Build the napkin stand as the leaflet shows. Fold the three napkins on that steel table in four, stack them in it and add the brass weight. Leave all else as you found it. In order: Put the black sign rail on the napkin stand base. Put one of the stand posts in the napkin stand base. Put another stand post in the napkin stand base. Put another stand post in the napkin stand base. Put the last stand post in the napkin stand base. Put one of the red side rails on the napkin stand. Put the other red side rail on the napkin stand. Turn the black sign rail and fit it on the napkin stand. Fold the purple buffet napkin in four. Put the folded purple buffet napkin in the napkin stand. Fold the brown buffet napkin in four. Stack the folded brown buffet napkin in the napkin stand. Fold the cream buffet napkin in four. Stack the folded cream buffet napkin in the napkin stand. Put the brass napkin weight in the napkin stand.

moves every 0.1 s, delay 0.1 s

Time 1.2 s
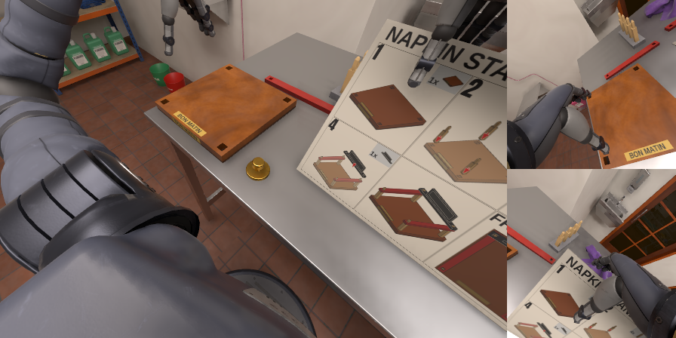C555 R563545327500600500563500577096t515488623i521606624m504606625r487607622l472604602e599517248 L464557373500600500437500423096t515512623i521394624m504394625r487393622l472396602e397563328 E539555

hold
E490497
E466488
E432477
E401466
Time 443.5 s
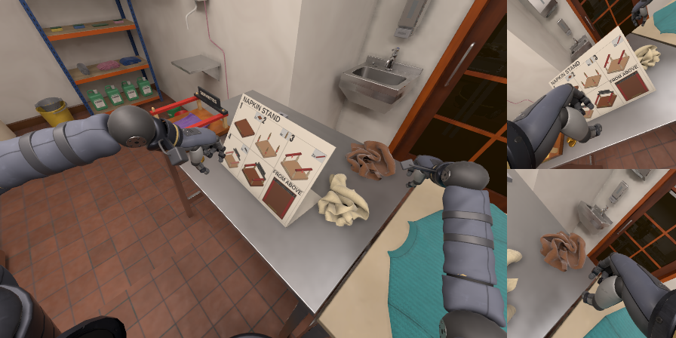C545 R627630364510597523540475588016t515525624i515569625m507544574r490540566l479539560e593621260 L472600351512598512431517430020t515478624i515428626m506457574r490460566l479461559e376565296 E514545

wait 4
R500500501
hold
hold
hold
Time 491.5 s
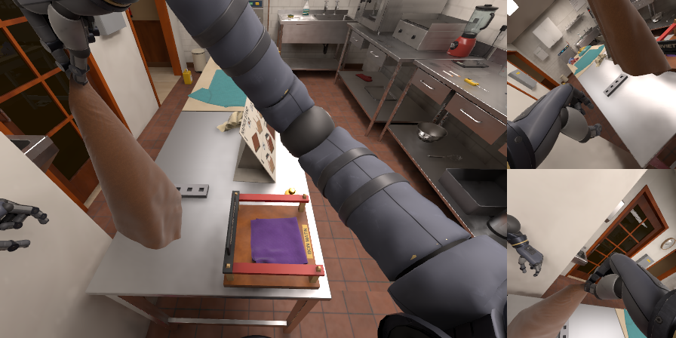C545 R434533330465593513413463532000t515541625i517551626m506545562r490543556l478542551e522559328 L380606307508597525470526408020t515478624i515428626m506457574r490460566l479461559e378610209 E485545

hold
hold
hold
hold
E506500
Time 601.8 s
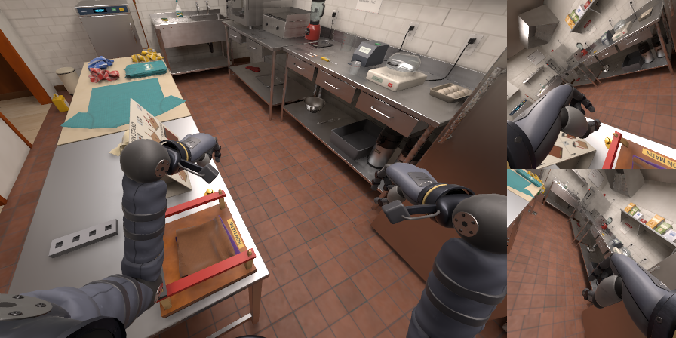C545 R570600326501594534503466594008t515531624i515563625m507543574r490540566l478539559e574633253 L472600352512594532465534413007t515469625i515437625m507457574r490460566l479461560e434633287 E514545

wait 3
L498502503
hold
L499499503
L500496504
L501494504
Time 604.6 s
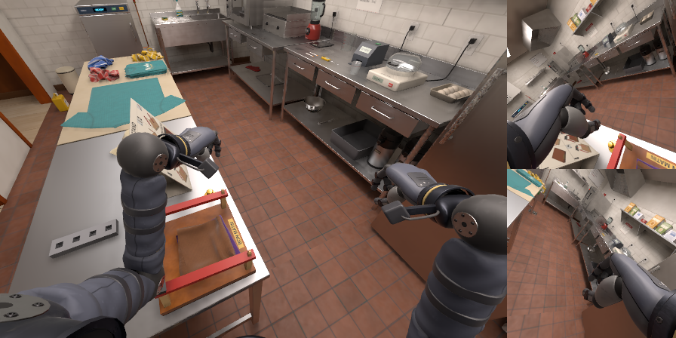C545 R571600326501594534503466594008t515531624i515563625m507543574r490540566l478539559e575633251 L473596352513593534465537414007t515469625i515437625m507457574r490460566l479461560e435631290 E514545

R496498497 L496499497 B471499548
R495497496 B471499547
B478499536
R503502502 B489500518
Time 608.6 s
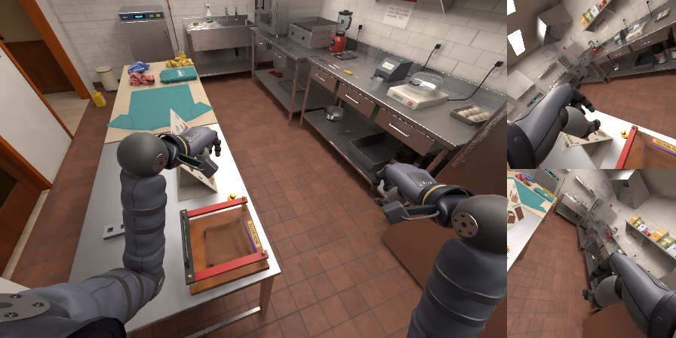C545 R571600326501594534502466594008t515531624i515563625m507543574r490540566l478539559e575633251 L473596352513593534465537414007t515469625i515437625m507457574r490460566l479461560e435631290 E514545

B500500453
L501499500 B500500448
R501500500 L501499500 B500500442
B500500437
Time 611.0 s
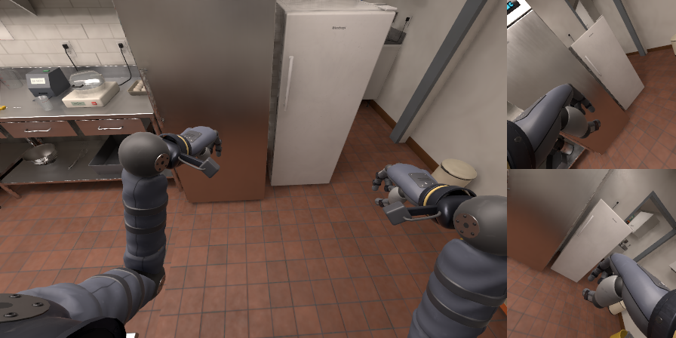C545 R571600326501594534502466594008t515531624i515563625m507543574r490540566l478539559e575634251 L473596353513593534465537414007t515469625i515437625m507457574r490460566l479461560e435631290 E514545

B500500451
B500500457
R499500500 B500500463
L499499500 B500500469
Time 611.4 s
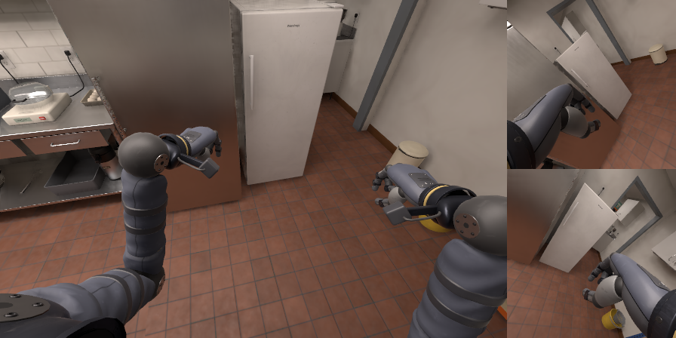C545 R571600326501594534502466594008t515531624i515563625m507543574r490540566l478539559e575634251 L473596352513593534465537414007t515469625i515437625m507457574r490460566l479461560e435631290 E514545

B500500476
L499500500 B500500483
R498499501 L498500500 B500500489
hold
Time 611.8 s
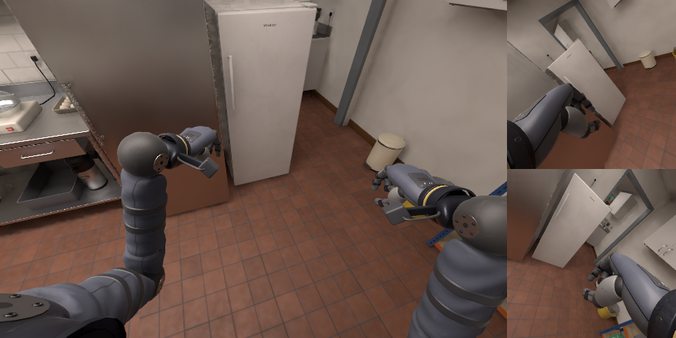C545 R571600326501594534503466594008t515531624i515563625m507543574r490540566l478539559e575634251 L473596352513593534465537414007t515469625i515437625m507457574r490460566l479461560e435631290 E514545

B502500502
R500500500 B506500508
B511500514
B515500519
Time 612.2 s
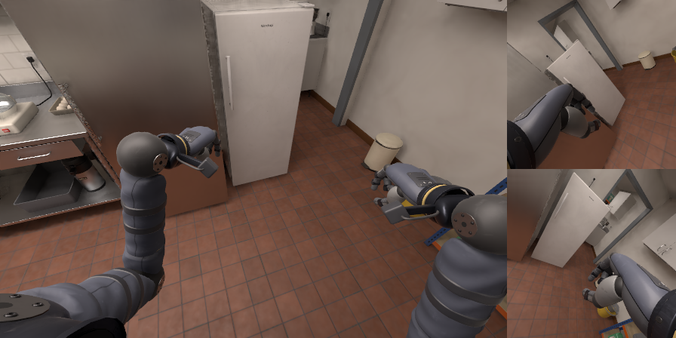C545 R571600326501594534502466594008t515531624i515563625m507543574r490540566l478539559e575633253 L473596353513593534465537414007t515469625i515437625m507457574r490460566l479461560e435631291 E514545

B518501524
B522501529
R499500501 B527501533
L499500500 B531501537
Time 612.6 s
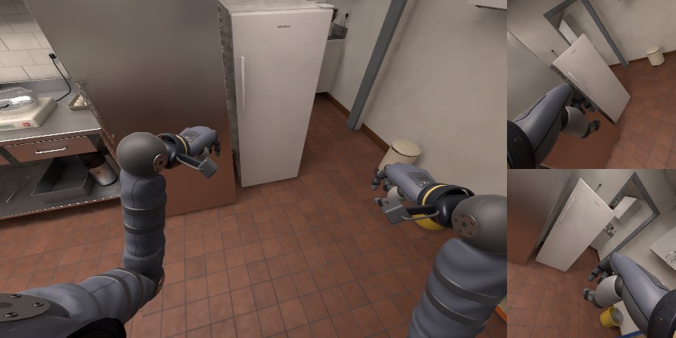C545 R571600326501594534503466594008t515531624i515563625m507543574r490540566l478539559e575633254 L473596352513593534465537414007t515469625i515437625m507457574r490460566l479461560e434631291 E514545

B534502543
B537502548
L499501501 B541502551
R498500501 B544502555
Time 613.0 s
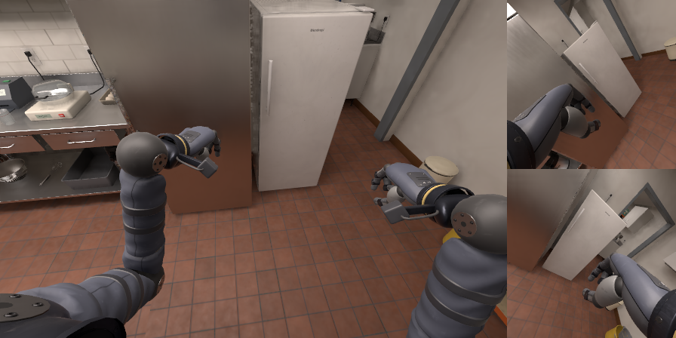C545 R570600326501594534503466594008t515531624i515563625m507543574r490540566l478539559e575633252 L473596352513593534465537414007t515469625i515437625m507457574r490460566l479461560e435631290 E514545

B547503560
B550503564
L498501501 B553503566
B556504570
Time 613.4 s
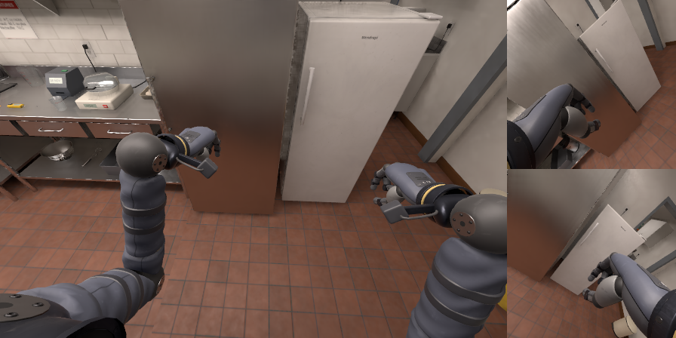C545 R570600326501594534503466594008t515531624i515563625m507543574r490540566l478539559e575633252 L473596352513593534465537414007t515469625i515437625m507457574r490460566l479461560e435631290 E514545

B558504574
B560505575
B561505577
R498499500 B563505579
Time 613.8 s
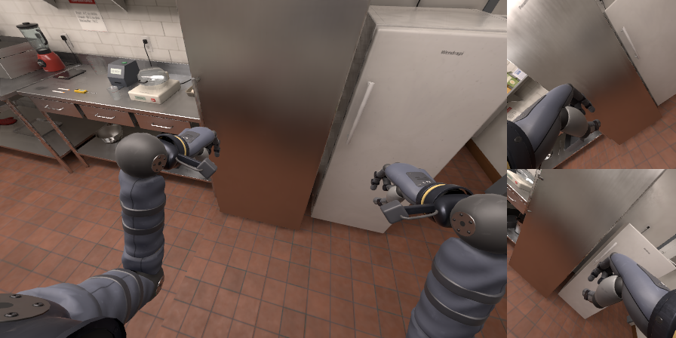C545 R570600326501594534503466594008t515531624i515563625m507543574r490540566l478539559e574633252 L472596352513593534465537414007t515469625i515437625m507457574r490460566l479461560e434631290 E514545

B564505580
B565506583
B566506584
B567506583
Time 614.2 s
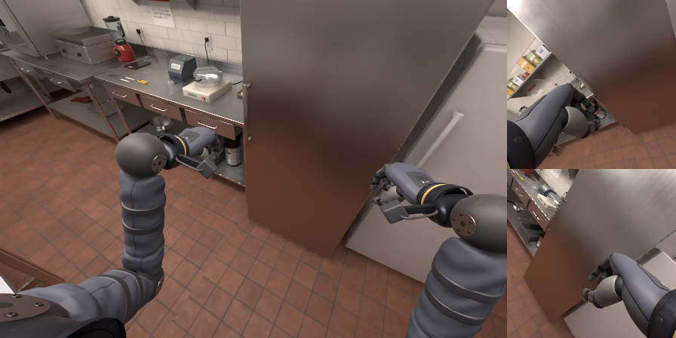C545 R570600326501594534503466594008t515531624i515563625m507543574r490540566l478539559e574633252 L472596352513593534465537414007t515469625i515437625m507457574r490460566l479461560e434631290 E514545

B567506583
B567506584
B567506583
B566506582
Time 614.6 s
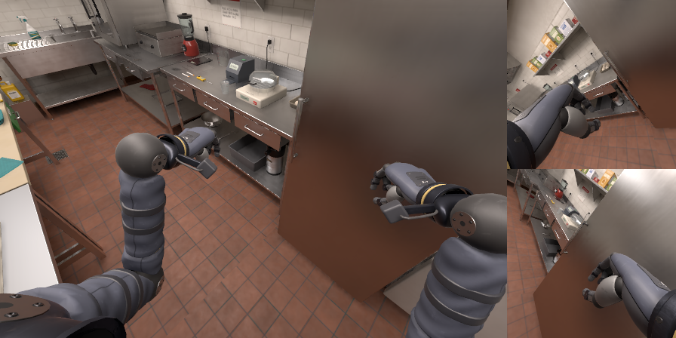C545 R570600326501594534503466594008t515531624i515563625m507543574r490540566l478539559e574633251 L472596352513593534465537414007t515469625i515437625m507457574r490460566l479461560e434631290 E514545

R498500500 B565506581
B564506579
B563505577
B561505574
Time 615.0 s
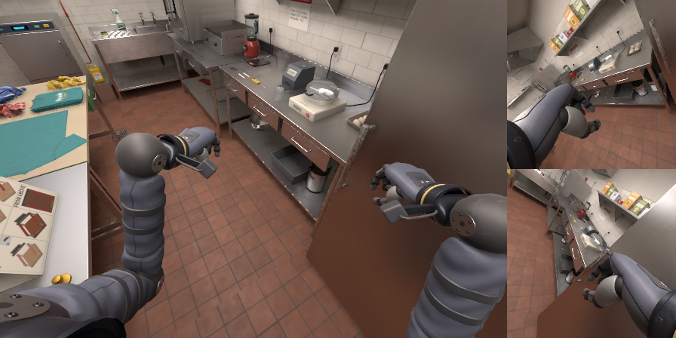C545 R570601326501594534503466594008t515531624i515563625m507543574r490540566l478539559e574633251 L472596352513593534465537414007t515469625i515437625m507457574r490460566l479461560e434631290 E514545

R499499499 B560505572
B558504570
B555504566
B552504563
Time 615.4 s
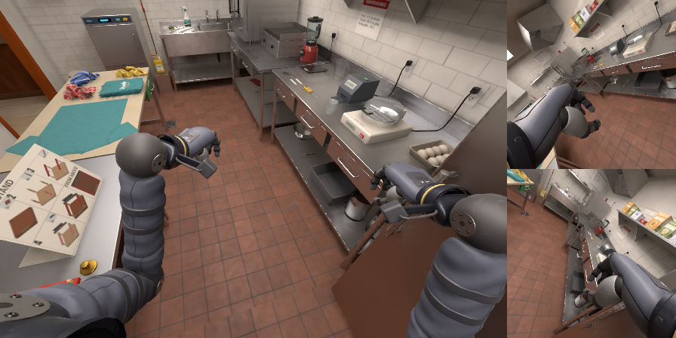C545 R570600326501594534502466594008t515531624i515563625m507543574r490540566l478539559e574633251 L472596352513593534465537414007t515469625i515437625m507457574r490460566l479461560e435631289 E514545

B550503559
R499499498 B547503555
L500499499 B544503552
B541502548
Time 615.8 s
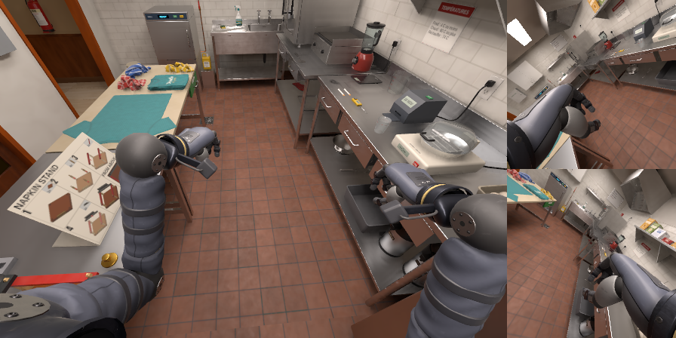C545 R570600326501594534502466594008t515531624i515563625m507543574r490540566l478539559e575633251 L472596352513593534465537414007t515469625i515437625m507457574r490460566l479461560e435631289 E514545

B538502542
B534501539
B530501534
R500499498 B526501529
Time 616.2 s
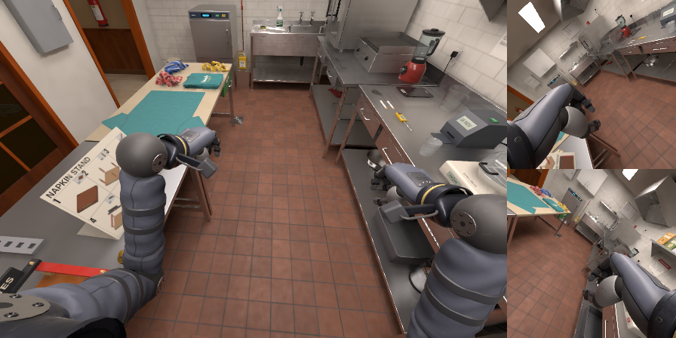C545 R570600326501594534502466594008t515531624i515563625m507543574r490540566l478539559e575633251 L473596352513593534465536414007t515469625i515437625m507457574r490460566l479461560e435631289 E514545

L500499498 B523501524
B519500519
B515500515
R501500498 L502499499 B510500512
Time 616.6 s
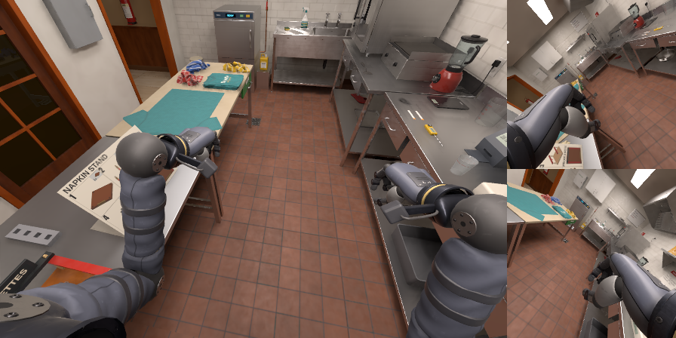C545 R570600326501594534502466594008t515531624i515563625m507543574r490540566l478539559e575633251 L473596352513593534465537414007t515469625i515437625m507457574r490460566l479461560e435631289 E514545

B506500509
L500499498 B503500505
R500499498 B503500503
B506500502
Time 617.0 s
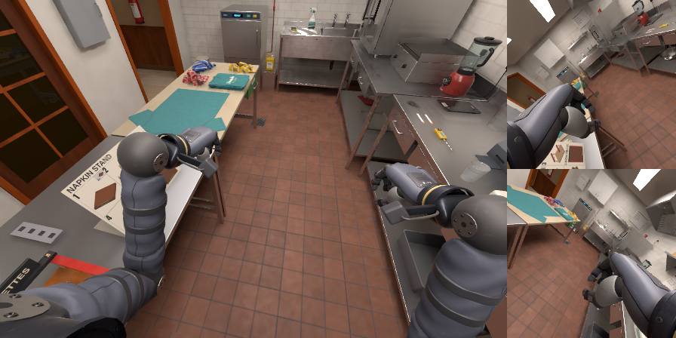C545 R570600326501594534502466594008t515531624i515563625m507543574r490540566l478539559e575633251 L473596352513593534465537414007t515469625i515437625m507457574r490460566l479461560e435631290 E514545

B511500501
B516500500
B521500498
B526500497
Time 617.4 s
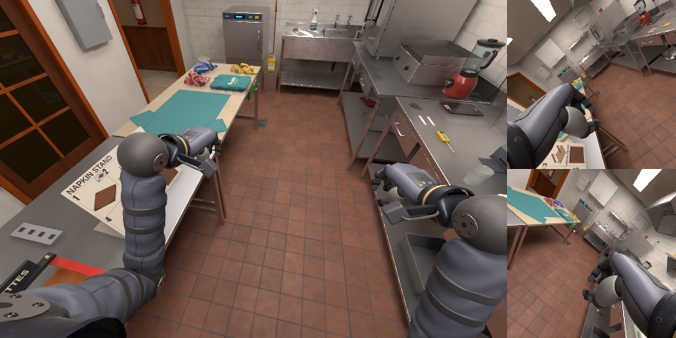C545 R571600326501594534502466594008t515531624i515563625m507543574r490540566l478539559e575634252 L473595353513593535465537414007t515469625i515437625m507457574r490460566l479461560e436631291 E514545

B530500496
B534500496
B538499496
B542499496
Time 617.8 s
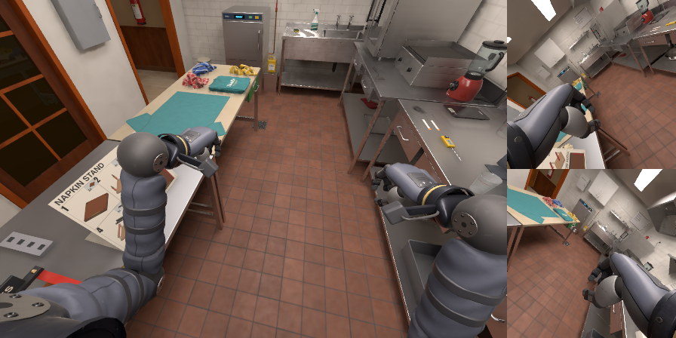C545 R571600326501594534502466594008t515531624i515563625m507543574r490540566l478539559e575634252 L473596353513593534465537414007t515469625i515437625m507457574r490460566l479461560e435631290 E514545

B546499497
B550499499
B554499499
B557499500
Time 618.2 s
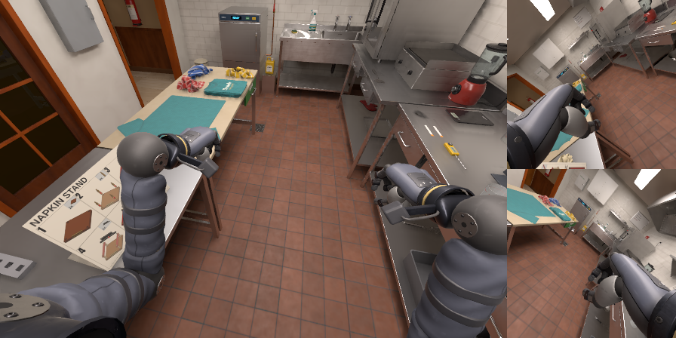C545 R571600326501594534502466594008t515531624i515563625m507543574r490540566l478539559e575634252 L473596353513593534465537414007t515469625i515437625m507457574r490460566l479461560e435631290 E514545

B560499500
B562499501
B565500501
B567500502
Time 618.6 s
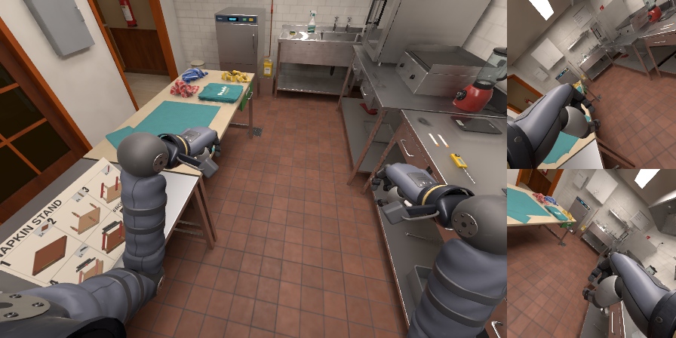C545 R571600326501594534502466594008t515531624i515563625m507543574r490540566l478539559e575634251 L473596352513593534465537414007t515469625i515437625m507457574r490460566l479461560e435631290 E514545

B570500501
B571500500
B572500500
B573500500
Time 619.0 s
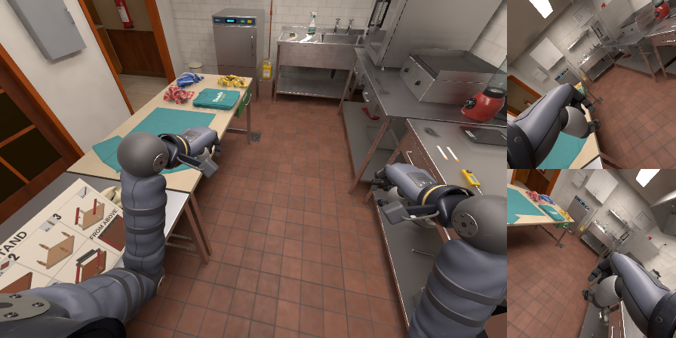C545 R571600326501594534502466594008t515531624i515563625m507543574r490540566l478539559e575634251 L473596352513593534465537414007t515469625i515437625m507457574r490460566l479461560e435631290 E514545

B575500500
B575500500
B575500500
B575500501
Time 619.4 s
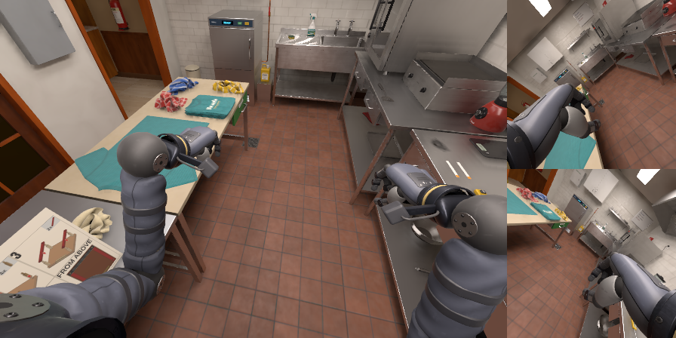C545 R571600326501594534502466594008t515531624i515563625m507543574r490540566l478539559e575634251 L473596352513593534465537414007t515469625i515437625m507457574r490460566l479461560e435631290 E514545

B575500501
B574500500
B573500500
B571500500
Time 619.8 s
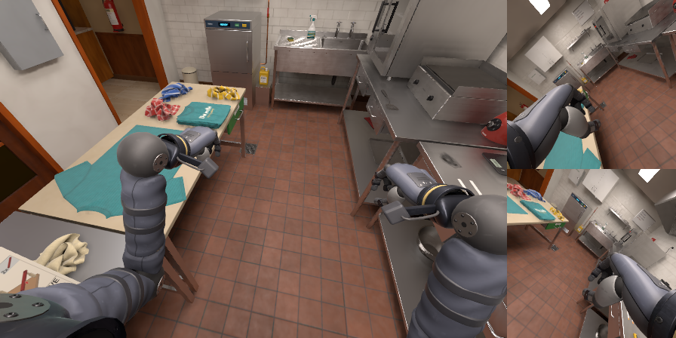C545 R571600326501594534502466594008t515531624i515563625m507543574r490540566l478539559e576633255 L473596352513593534465537414007t515469625i515437625m507457574r490460566l479461560e436631294 E514545

B570500500
B568500500
B566500500
B563500500
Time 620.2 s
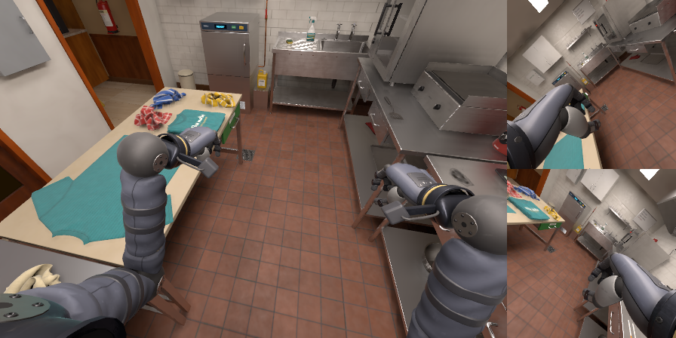C545 R571600326501594534502466594008t515531624i515563625m507543574r490540566l478539559e575633251 L473596352513593534465537414007t515469625i515437625m507457574r490460566l479461560e435631290 E514545

B561500500
B558500500
B555500500
B551500500
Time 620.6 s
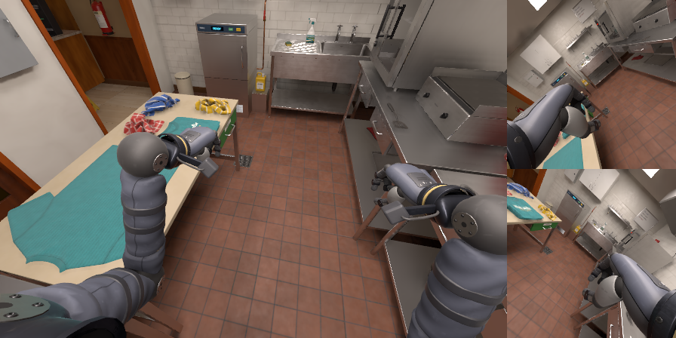C545 R571600326501594534502466594008t515531624i515563625m507543574r490540566l478539559e575633251 L473596352513593534465537414007t515469625i515437625m507457574r490460566l479461560e435631290 E514545

B547500500
B544500500
B540500500
B536500500
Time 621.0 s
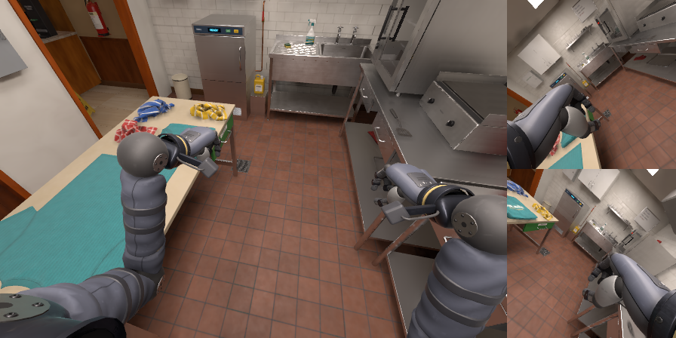C545 R571601326501594534502466594008t515531624i515563625m507543574r490540566l478539559e575633253 L473596352513593534465536414007t515469625i515437625m507457574r490460566l479461560e436631292 E514545

B531500500
B527500500
B523500501
B518500501
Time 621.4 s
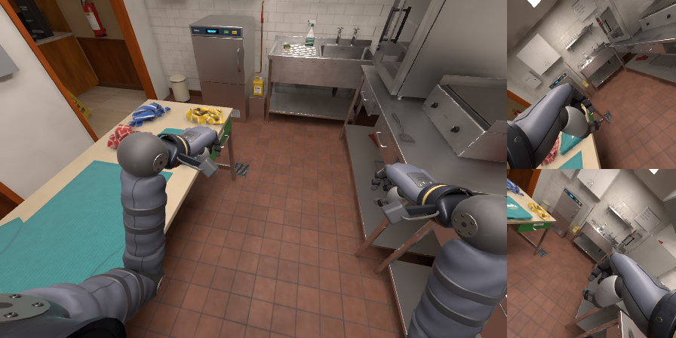C545 R571601326501594534502466594008t515531624i515563625m507543574r490540566l478539559e575633252 L473596352513593534465536414007t515469625i515437625m507457574r490460566l479461560e435631291 E514545

B513500500
B509500500
hold
B501500502
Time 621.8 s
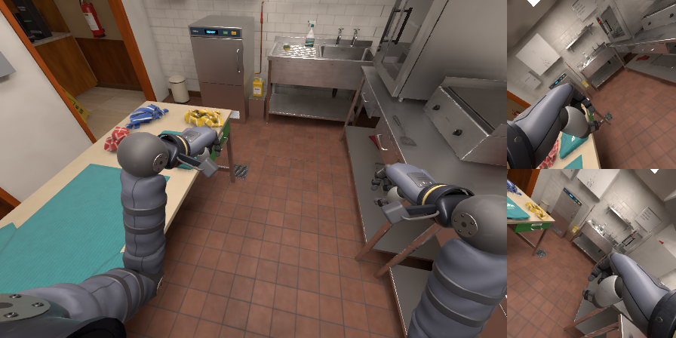C545 R571601326501594534502466594008t515531624i515563625m507543574r490540566l478539559e575633251 L473596352513593534465536414007t515469625i515437625m507457574r490460566l479461560e435631290 E514545

B500500506
B502500512
B503500518
B503500523
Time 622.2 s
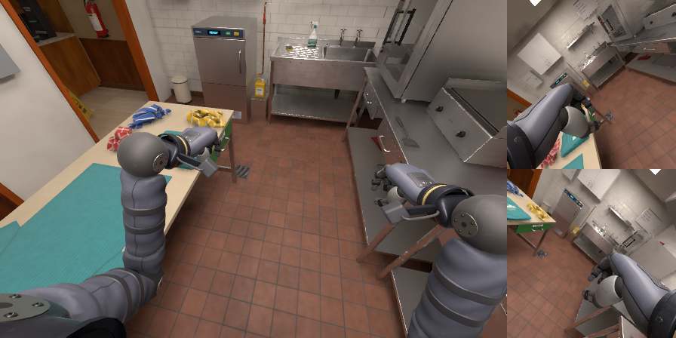C545 R571600326501594534502466594008t515531624i515563625m507543574r490540566l478539559e575634252 L473596353513593534465537414007t515469625i515437625m507457574r490460566l479461560e435631290 E514545

R499500502 L499501501 B504500527
B505500532
B506500537
L499500500 B506500542
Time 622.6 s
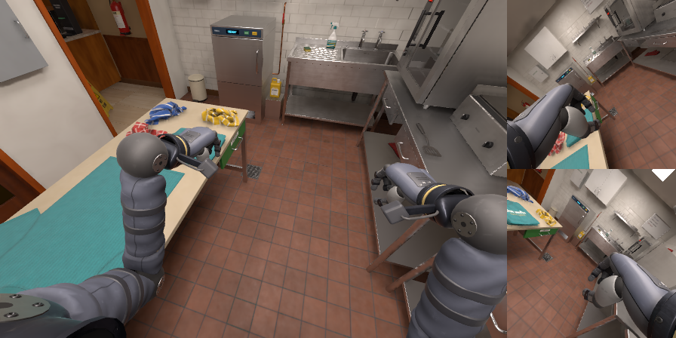C545 R570600326501594534502466594008t515531624i515563625m507543574r490540566l478539559e575633251 L473596352513593534465537414007t515469625i515437625m507457574r490460566l479461560e435631290 E514545

B507500546
B508500550
B509500554
L499500500 B509500559
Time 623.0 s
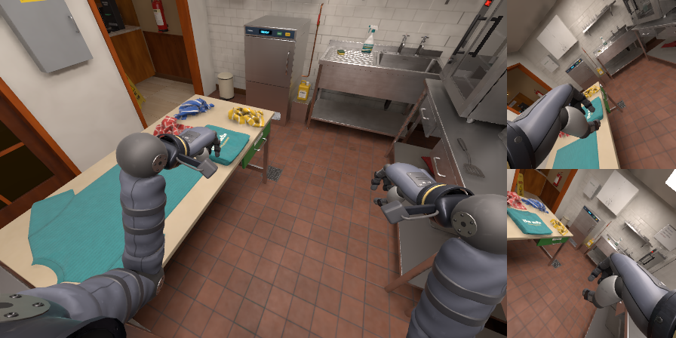C545 R570600326501594534502466594008t515531624i515563625m507543574r490540566l478539559e575633251 L473596352513593534465537414007t515469625i515437625m507457574r490460566l479461560e435631290 E514545

R499500500 B509500563
B510501566
B511501569
B511501572
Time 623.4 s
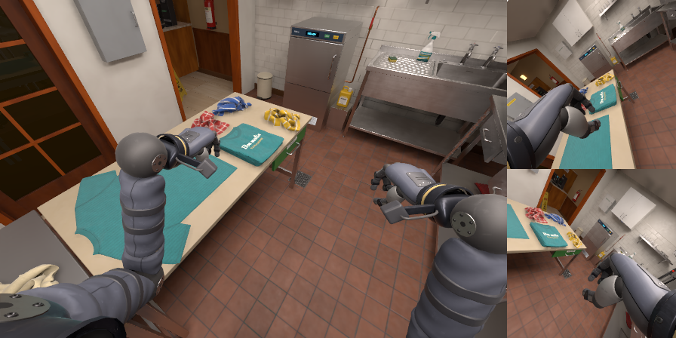C545 R570600326501594534502466594008t515531624i515563625m507543574r490540566l478539559e574633254 L472596352513593534465537414007t515469625i515437625m507457574r490460566l479461560e433631289 E514545

B511501575
B512501577
R499499500 B513501579
B513501581
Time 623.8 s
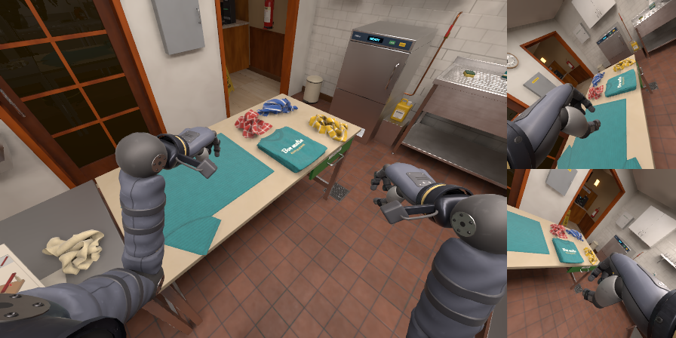C545 R570600326501594534502466594008t515531624i515563625m507543574r490540566l478539559e575633251 L472596352513593534465537414007t515469625i515437625m507457574r490460566l479461560e435631290 E514545

L499500500 B513501583
B513501585
B513501586
B513501586
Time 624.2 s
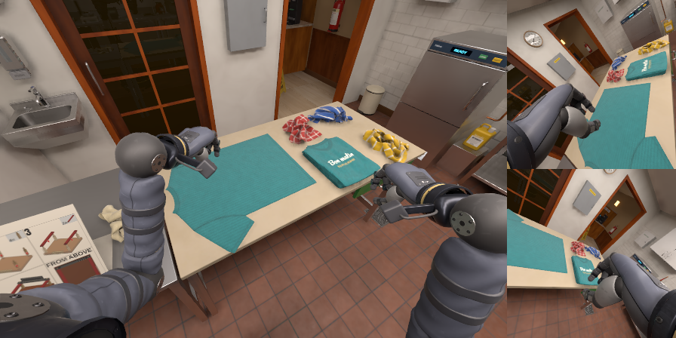C545 R570600326501594534503466594008t515531624i515563625m507543574r490540566l478539559e575633251 L472596352513593534465537414007t515469625i515437625m507457574r490460566l479461560e435631290 E514545

B513501586
B513501587
B513501587
B514501586
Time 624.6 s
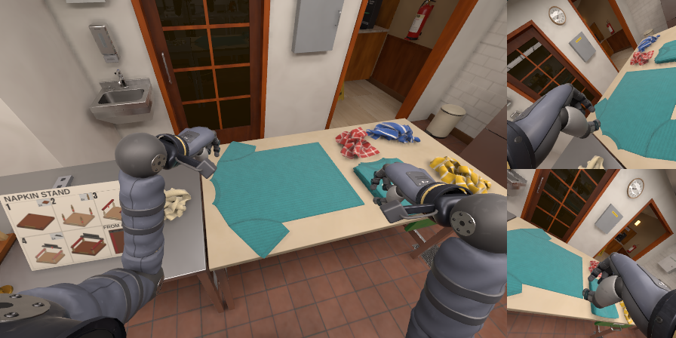C545 R570600326501594534502466594008t515531624i515563625m507543574r490540566l478539559e575633252 L472596352513593534465537414007t515469625i515437625m507457574r490460566l479461560e435631290 E514545

B514501584
B513501583
B512501582
B512501581
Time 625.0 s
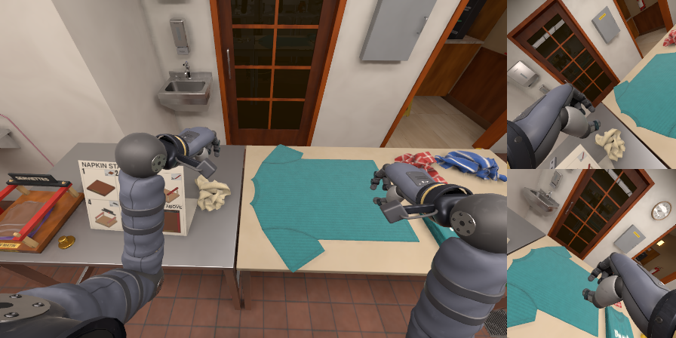C545 R570600326501594534502466594008t515531624i515563625m507543574r490540566l478539559e575633251 L472596352513593534465537414007t515469625i515437625m507457574r490460566l479461560e435631289 E514545

B512501578
B512501575
B511501572
B511501570
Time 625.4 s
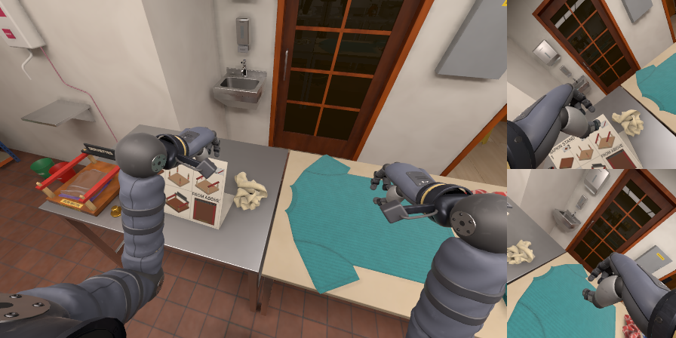C545 R570600326501594534502466594008t515531624i515563625m507543574r490540566l478539559e575633252 L472596352513593534465537414007t515469625i515437625m507457574r490460566l479461560e435631290 E514545

R500500499 B510501567
B510501563
B509501559
B509501555
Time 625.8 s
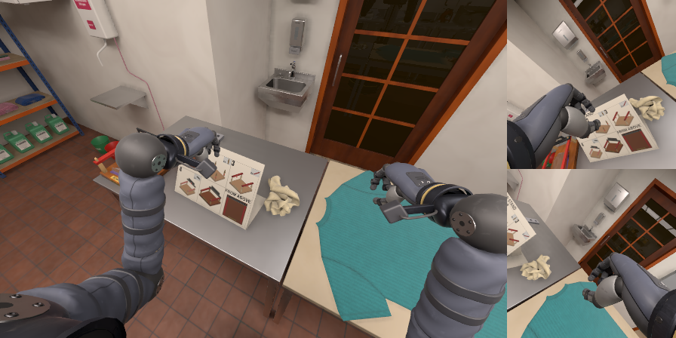C545 R570600326501594534502466594008t515531624i515563625m507543574r490540566l478539559e575633251 L472596352513593534465537414007t515469625i515437625m507457574r490460566l479461560e435631290 E514545

R501500499 L501500500 B508501551
B507501547
B506501543
L500499499 B506501538
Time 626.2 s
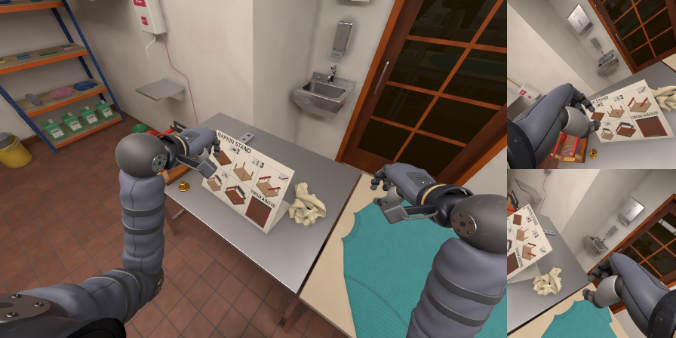C545 R570600326501594534502466594008t515531624i515563625m507543574r490540566l478539559e575633251 L473596352513593534465537414007t515469625i515437625m507457574r490460566l479461560e435631289 E514545

B505501533
L501500500 B504501528
B504501523
B503501518
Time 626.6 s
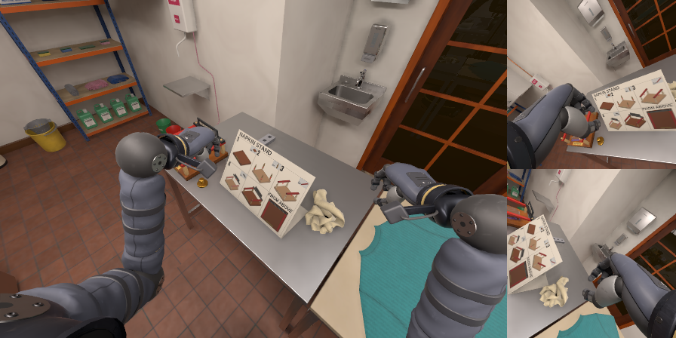C545 R570600326501594534502466594008t515531624i515563625m507543574r490540566l478539559e575633251 L473596352513593534465537414007t515469625i515437625m507457574r490460566l479461560e435631290 E514545

R501500499 L501499500 B502501513
B501501508
hold
hold
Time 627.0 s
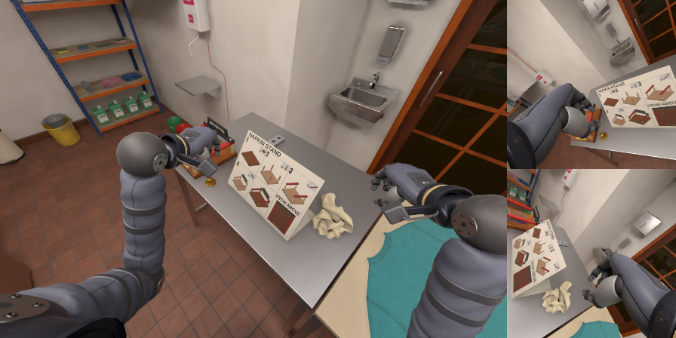C545 R571600326501594534502466594008t515531624i515563625m507543574r490540566l478539559e575633251 L473596352513593534465537414007t515469625i515437625m507457574r490460566l479461560e435631290 E514545

hold
B505500500
B519500500
B533500499
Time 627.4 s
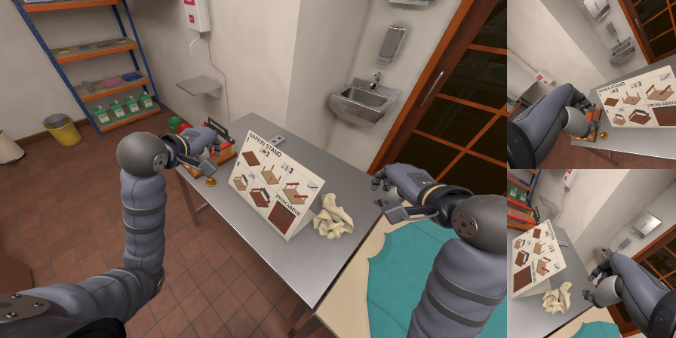C545 R571600326501594534502466594008t515531624i515563625m507543574r490540566l478539559e575634252 L473595353513593534465537414007t515469625i515437625m507457574r490460566l479461560e435631291 E514545

B541500495
B538499493
B526499494
hold
